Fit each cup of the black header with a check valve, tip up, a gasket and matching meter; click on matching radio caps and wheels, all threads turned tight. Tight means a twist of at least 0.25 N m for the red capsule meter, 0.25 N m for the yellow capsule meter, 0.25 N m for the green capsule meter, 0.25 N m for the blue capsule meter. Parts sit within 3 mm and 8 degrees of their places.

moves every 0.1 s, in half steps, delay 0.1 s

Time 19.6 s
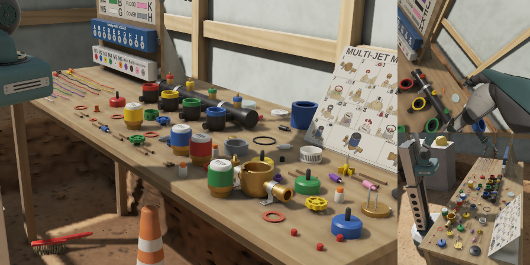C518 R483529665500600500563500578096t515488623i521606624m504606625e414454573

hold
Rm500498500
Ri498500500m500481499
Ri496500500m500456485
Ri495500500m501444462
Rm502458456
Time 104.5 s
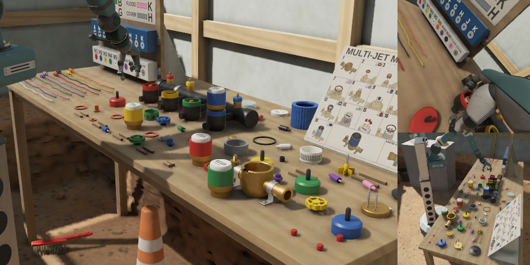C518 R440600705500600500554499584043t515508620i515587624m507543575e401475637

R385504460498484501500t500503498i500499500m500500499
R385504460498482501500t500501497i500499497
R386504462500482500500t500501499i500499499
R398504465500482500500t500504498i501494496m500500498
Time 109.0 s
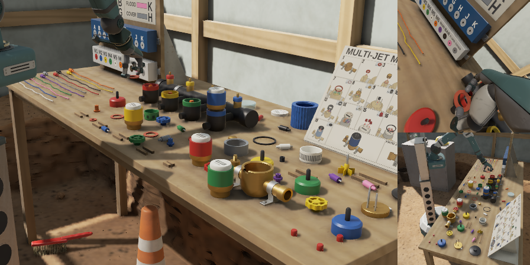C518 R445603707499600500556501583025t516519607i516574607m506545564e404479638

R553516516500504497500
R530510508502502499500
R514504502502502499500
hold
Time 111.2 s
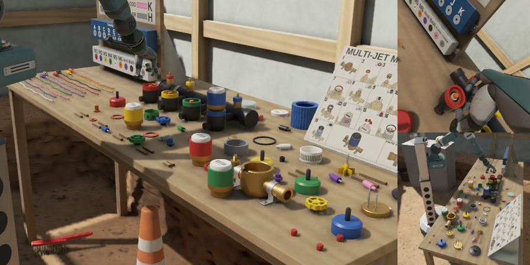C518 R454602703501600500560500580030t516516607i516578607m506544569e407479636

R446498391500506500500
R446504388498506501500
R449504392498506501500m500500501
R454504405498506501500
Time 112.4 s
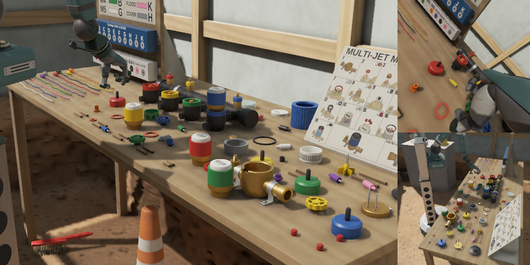C518 R434601663500600500567500574030t516516607i516578607m506544574e402463622

R499500498
R500504500
R500524500
R500550500
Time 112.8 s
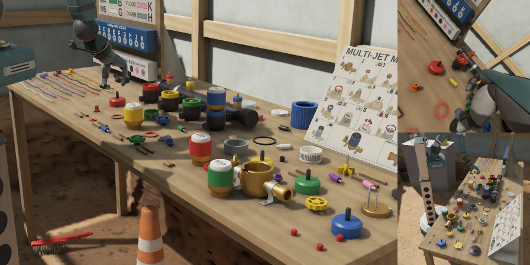C518 R434602663500600500567500574030t516516607i516578607m506544574e402464622

R500576500
R500590500
R500586500
R500570500
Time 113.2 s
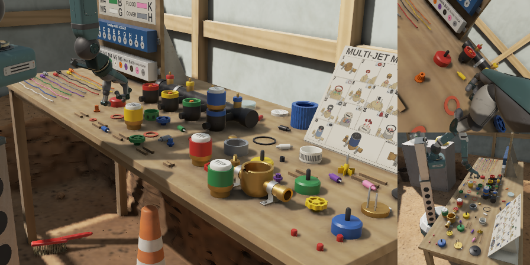C518 R434615663500600500567500574030t516516607i516578607m506544574e410475630

R500548500
R499528498
R500512500
hold
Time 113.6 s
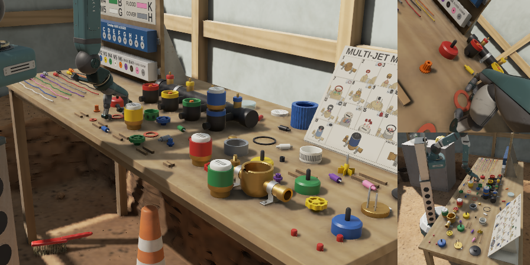C518 R434626663500600500567500574030t516516607i516578607m506544574e414485636

hold
Rt501506499i500495500
hold
Ri500495500
Rt500499500i500499500
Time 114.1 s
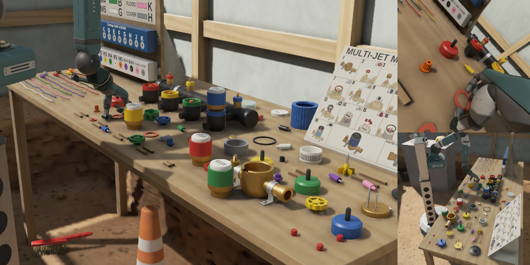C518 R434627663500600500567500574026t516519607i516576607m506544574e415486636

Rt499501500i500497500m500500499
Rt500502499i501497499m500500497
R500494500t500503499i501496499
R500482500501502502500t500504499m500500497
R500460500m500500497
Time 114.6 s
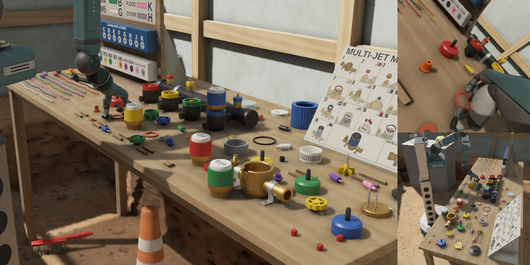C518 R434626663500600500567500574025t516519606i517574607m506544572e414486636

R500436500m500500497
R507410503m500500497
R519390509498502501500
R542392521498504501500m500500497
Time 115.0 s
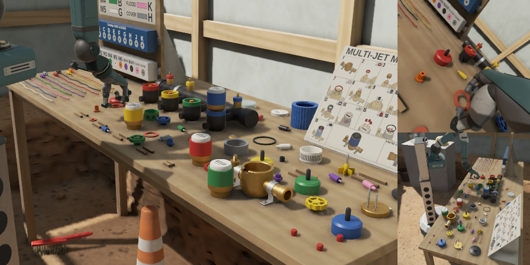C518 R434614663500600500568500574024t516520606i517574607m506544568e409474630

R573416539500506500500
R598446553500508500500
R612474560500508500500
R617496559500508500500
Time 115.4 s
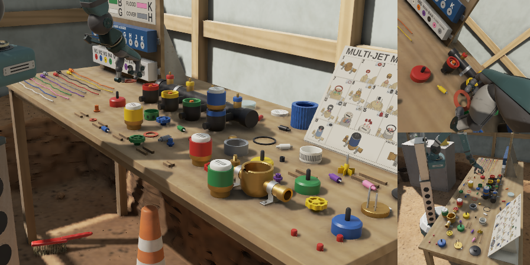C518 R447596670500600500571500571024t516520606i517574607m506544565e404464620

R617510559500508500500
R604526551
R579544537500504497500
R548550522
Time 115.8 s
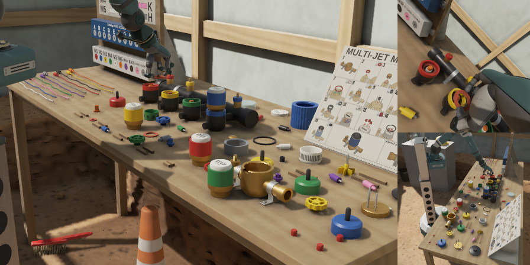C518 R468597681499600500574501567024t516520606i517574607m506544565e413474625

R523544511
R508530504
hold
R500504500
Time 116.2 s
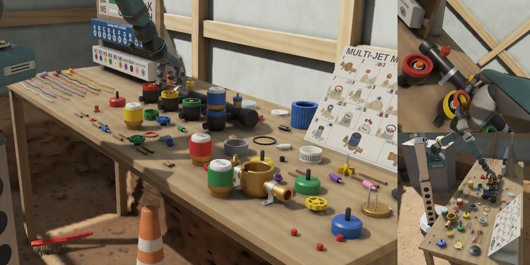C518 R477605685499600500575501566024t516520606i517574607m506544565e419482629

hold
hold
R500512500t501503499m500501499
R500522497
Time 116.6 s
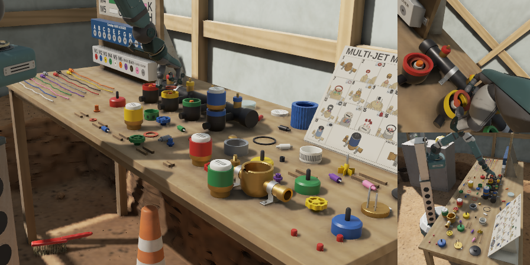C518 R477607685500600500575500566024t516520606i517574607m506544565e419483629

R500524497
R500516500
hold
hold
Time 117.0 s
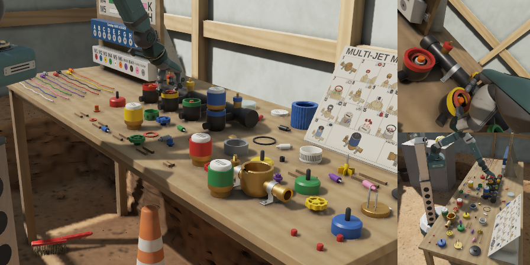C518 R477610685500600500575500566025t517520606i517574607m506545564e420486630

Rt500502500i500497500
R500498500t500501500i500499500
R500488500500502500500t500499500i500501500
R500472497t499497501i500503500
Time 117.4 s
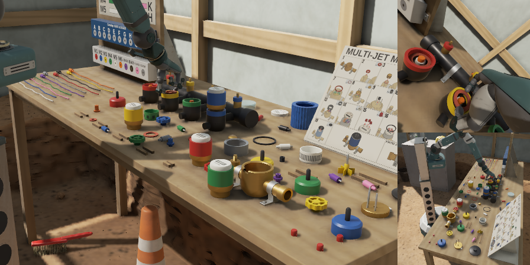C518 R477611685500600500575500566025t517520607i517574608m506545564e420486630

R497448490
R495430476500502500500t499498500i499503500m500499504
R491430440500508500500m500499507
R485444405500514500500t500499500m500499507
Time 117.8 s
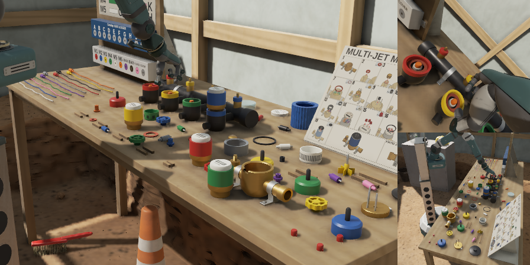C518 R477603684500600500575500566029t516517607i517577607m506545564e417478626

R481474378500518500500t500499500m500500505
R478502368498520501500m500500503
R480518366498520501500m500500502
R482520365498522501500
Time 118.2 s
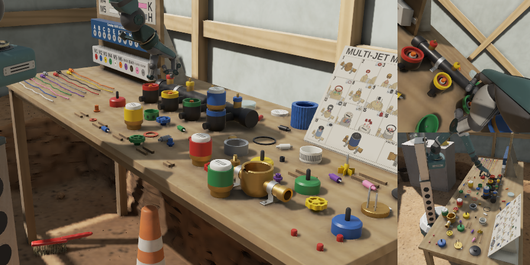C518 R473595661500600501583499556030t516516607i516578607m506544573e413467615

R481520361498524501500m500500501
R482520365498526501500
R483520381500524500500
R487516403500520500500
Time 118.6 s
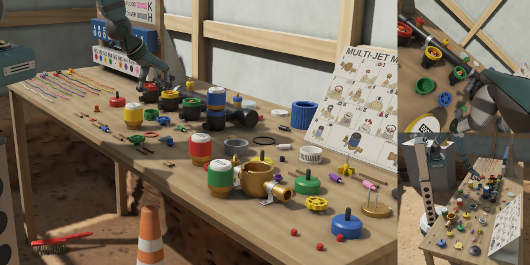C518 R469598637500600501590500544030t516516607i516578607m506544574e415464605

R490512428498516501500
R495506452498510501500
R498504474
R502502489
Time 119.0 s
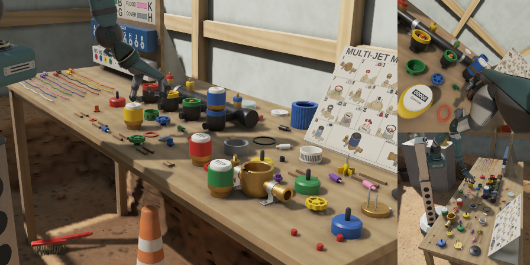C518 R466601619500600501595500531030t516516607i516578607m506544574e417464599

hold
R502500499500500500500
hold
hold
R500524500
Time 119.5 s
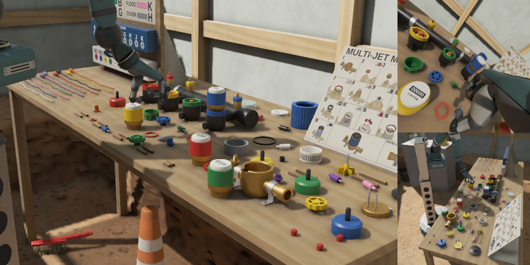C518 R466601618500600500595500530030t516516607i516578607m506544574e417464598

R500550500
R503578500
R503590500
R502586499
